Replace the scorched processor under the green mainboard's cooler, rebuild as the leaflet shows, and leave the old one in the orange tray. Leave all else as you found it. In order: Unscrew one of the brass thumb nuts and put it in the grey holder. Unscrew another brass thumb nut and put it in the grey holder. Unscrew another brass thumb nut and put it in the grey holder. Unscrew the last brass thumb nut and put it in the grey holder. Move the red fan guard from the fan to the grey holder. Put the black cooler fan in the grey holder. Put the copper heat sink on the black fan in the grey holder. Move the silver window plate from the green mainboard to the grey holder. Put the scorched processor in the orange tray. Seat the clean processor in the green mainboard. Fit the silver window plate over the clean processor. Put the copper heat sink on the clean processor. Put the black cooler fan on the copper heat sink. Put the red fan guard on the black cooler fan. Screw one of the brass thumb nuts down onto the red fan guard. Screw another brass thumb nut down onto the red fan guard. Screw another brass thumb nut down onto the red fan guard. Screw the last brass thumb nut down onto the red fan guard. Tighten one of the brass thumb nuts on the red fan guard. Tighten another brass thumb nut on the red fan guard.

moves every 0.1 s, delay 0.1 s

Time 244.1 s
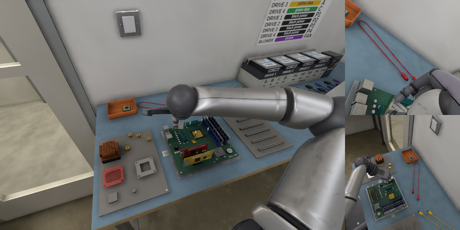C542 R508592345495600502513498599008t513525604i513553605m505537553r491536547e581549300 E470542

R528499508500479497500e526552486
R527499508499480497500
R522499507499483498500
R517499505500486498500
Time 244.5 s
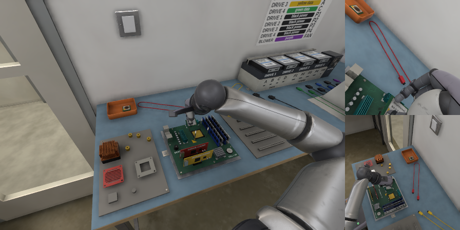C542 R519592348498600501486499599008t513525604i513553605m505537553r491536547e590568295 E470542

R511499503500490498500
R506500502500492498500
R505503501t501508498i501492498
R505509501t500504499i500496499e504508495
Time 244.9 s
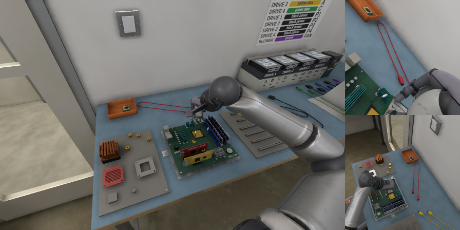C542 R524592350500600500472500596008t513525604i513553605m505537553r491536547e592575293 E470542

R504518501500499500500m500500501e503510494
R502525500r500500501
R500527500m500500502
R499525499
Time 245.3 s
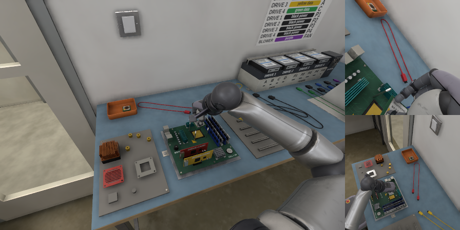C542 R526597350500600500470500595008t513525604i513553605m505537553r491536547e594578291 E470542

R499520499
R499514499
hold
R499502500
